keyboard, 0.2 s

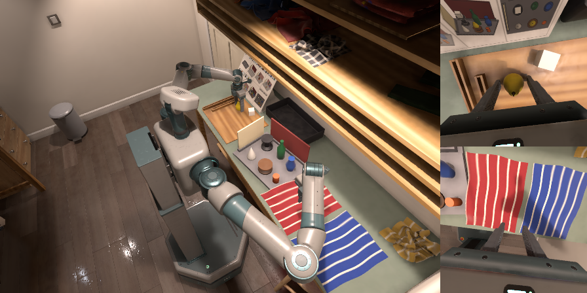R 256 1131 604, 0 100 0, 44 0 -90, 49. L -7 1286 1490, 0 100 0, 44 0 -90, 73. Base. Camera 1318, -8 75 66, 99 11 0

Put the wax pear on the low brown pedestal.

L> x4
